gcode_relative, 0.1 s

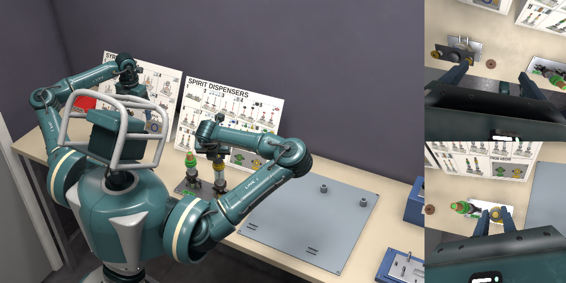R 425 -48 1092, 48 19 -86, 38 -93 1, 26. L 466 333 1121, 0 0 -100, 0 -100 0, 110. Base. Camera -631 -781 2175, 64 45 -62, 53 -85 -7

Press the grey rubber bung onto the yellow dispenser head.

T1 G91 G1 X0.0 Y0.3 Z-2.6 A0.0 B0.0 C0.0 S16.3
